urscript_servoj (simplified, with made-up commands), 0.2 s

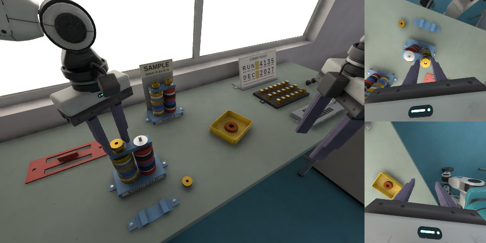R joints 140 65 -123 115 -67 94 -33, 377 -320 1052, 0 0 -100, -98 21 0, 69. L joints 131 30 -122 104 123 -75 109, 428 137 1024, 0 1 -100, -76 65 0, 39. Torso joints 351. Base. Head -4 41. Camera 154 -6 1328, 75 -6 -66, -8 -100 0
right: servoj([2.4503, 1.1398, -2.1532, 2.0037, -1.1696, 1.6487, -0.5808])
right: rq_move(117)
left: servoj([2.2910, 0.5185, -2.1334, 1.8202, 2.1399, -1.3087, 1.9100])
left: rq_move(177)
set_torso([0.351])
set_base([0.000, 0.000, 0.0000])
set_head([-0.0764, 0.7219])

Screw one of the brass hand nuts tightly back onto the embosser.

right: servoj([2.4497, 1.1410, -2.1535, 2.0049, -1.1705, 1.6478, -0.5805])
left: servoj([2.3505, 0.4848, -2.2160, 1.8209, 2.2029, -1.2510, 2.3509])
